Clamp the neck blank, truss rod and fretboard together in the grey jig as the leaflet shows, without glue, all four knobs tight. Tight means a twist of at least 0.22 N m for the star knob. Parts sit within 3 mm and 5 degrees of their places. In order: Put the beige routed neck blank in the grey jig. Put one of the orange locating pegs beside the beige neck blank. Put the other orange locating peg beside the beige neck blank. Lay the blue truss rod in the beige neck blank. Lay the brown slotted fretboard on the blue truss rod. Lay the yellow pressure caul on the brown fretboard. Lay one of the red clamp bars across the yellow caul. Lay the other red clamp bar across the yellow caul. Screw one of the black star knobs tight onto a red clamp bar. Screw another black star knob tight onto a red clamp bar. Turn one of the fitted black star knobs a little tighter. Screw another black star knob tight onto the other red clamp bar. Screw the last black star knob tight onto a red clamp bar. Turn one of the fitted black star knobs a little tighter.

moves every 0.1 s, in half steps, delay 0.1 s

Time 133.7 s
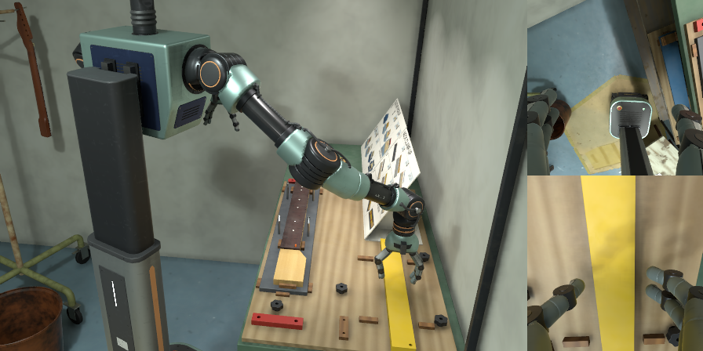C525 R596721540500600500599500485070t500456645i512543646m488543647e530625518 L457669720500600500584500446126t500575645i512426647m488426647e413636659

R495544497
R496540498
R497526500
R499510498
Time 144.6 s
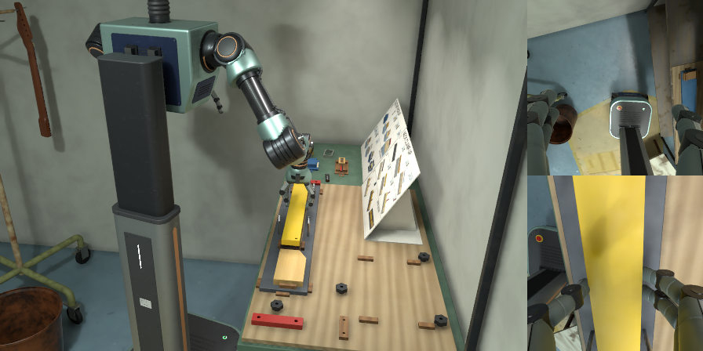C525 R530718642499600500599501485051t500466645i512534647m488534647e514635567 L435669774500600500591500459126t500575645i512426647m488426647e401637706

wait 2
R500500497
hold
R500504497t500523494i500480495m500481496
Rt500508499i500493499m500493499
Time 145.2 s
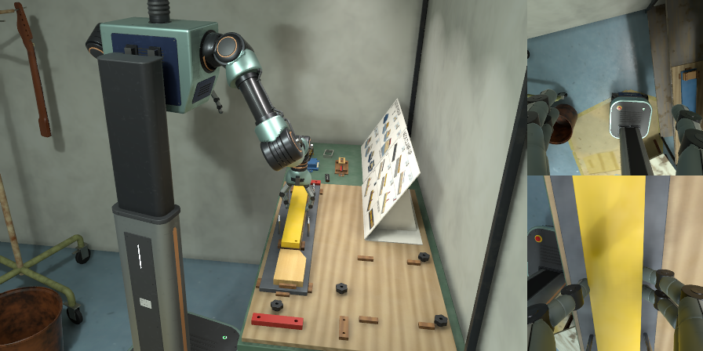C525 R530720642500600500599501485051t500466645i512534647m488534647e512636568 L435669774500600500591500459126t500575645i512426647m488426647e401637706

R500502497t500499500i500501500m500501500
R500502497500500500500t500498500i500502500m500502500
Rt500497500i500503500m500503500
Rt500497500i500504500m500504500
Rt500494500i500506500m500506500
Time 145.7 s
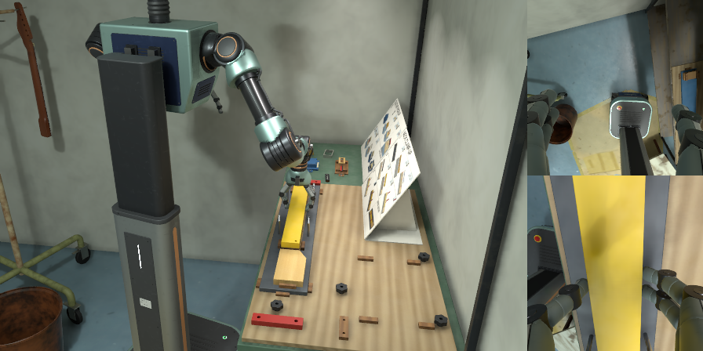C525 R530720642500600500599500485058t500462645i512537647m488537647e512637568 L435669774500600500591500459126t500575645i512426647m488426647e401637706

Ri500504500m500504500
Rt500497500
hold
R500500497
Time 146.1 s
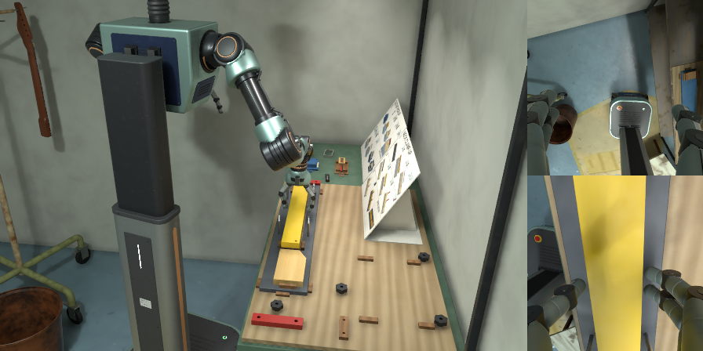C525 R530720642500600500599500485067t500457645i512541647m488541647e512637568 L435669774500600500591500459126t500575645i512426647m488426647e401637706

R500486497
R500470497
R503458497
R503458497
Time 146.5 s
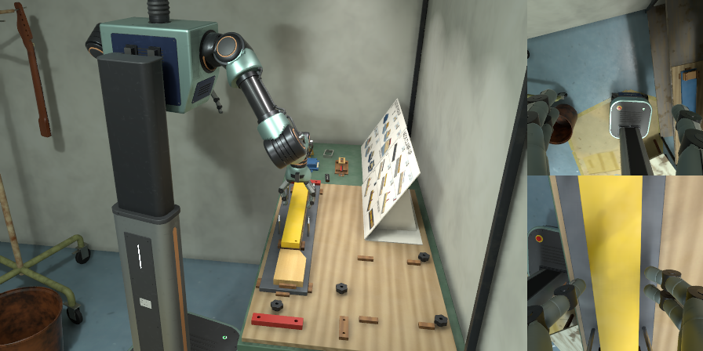C525 R530714642500600500599500485067t500457645i512541647m488541647e517632566 L435669774500600500591500459126t500575645i512426647m488426647e401637706

R502474496
hold
R500500497
hold
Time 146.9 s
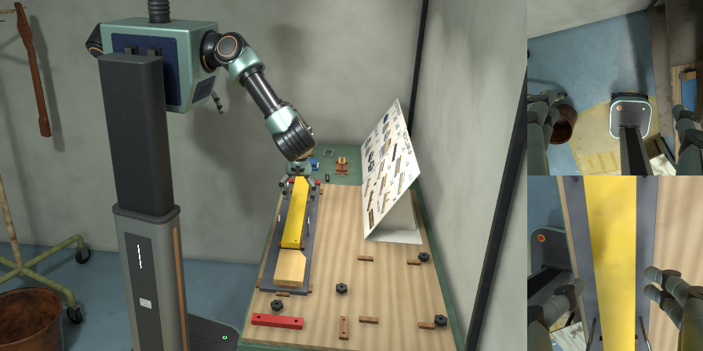C525 R530710642500600500599500485067t500457645i512541647m488541647e521628565 L435669774500600500591500459126t500575645i512426647m488426647e401637706

Rt500499500i500501500m500501500
Rt500490501i500510501m500510501
Rt500470498i500530498m500530498
Rt500454489i500543491m500544491
Rt500456482i500548481m500548481
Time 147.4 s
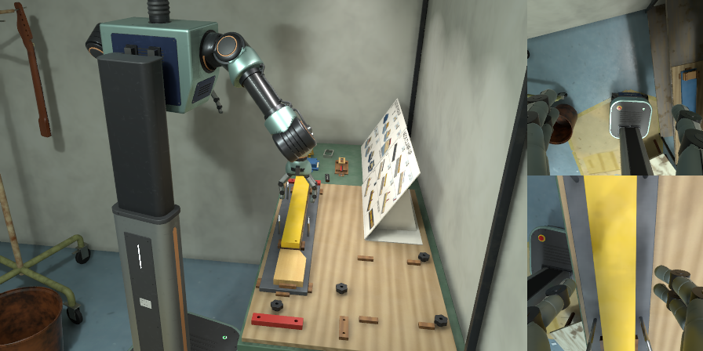C525 R530710642500600500599500485106t500438646i512561647m488561647e521628566 L435669774500600500591500459126t500575645i512426647m488426647e401637706

Rt500470483i500533483m500533483
Rt500484489i500518489m500518489
Rt500491493i500507495m500507495
hold
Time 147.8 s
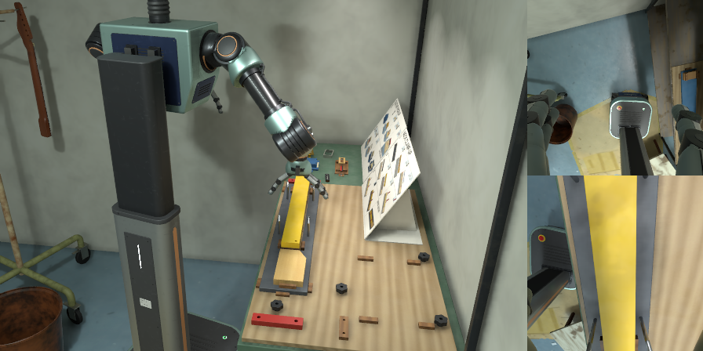C525 R530710642500600500599500485126t500401629i512600630m488602629e521628566 L435669774500600500591500459126t500575645i512426647m488426647e401637706

hold
R504504517t500507506i500491505m500491505
R510506541t500512510i500487509m500487509
R514506568t500512509i500487508m500487508
